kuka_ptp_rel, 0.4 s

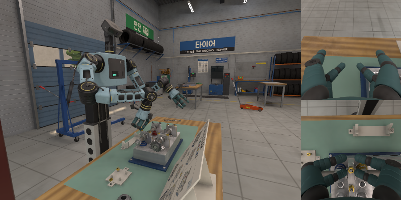R joints 40 41 -55 93 68 -104 -46, 399 -212 147, -34 2 -94, 2 100 1, 14, tips 19 -15 109, 19 15 109, -19 15 109, -19 -15 109. L joints 23 10 -31 102 -5 -79 123, 593 114 245, 70 3 -71, 2 -100 -2, 112, tips 19 66 131, 19 -66 131, -19 -22 132, -19 23 131. Torso joints 866. Base. Camera 806 -949 463, -40 90 -17, 91 41 -1

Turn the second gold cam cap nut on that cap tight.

R: PTP_REL {A1 6.39, A2 1.21, A3 -12.11, A4 6.21, A5 -10.23, A6 0.68, A7 -41.05}
R: GRIP(13.6)
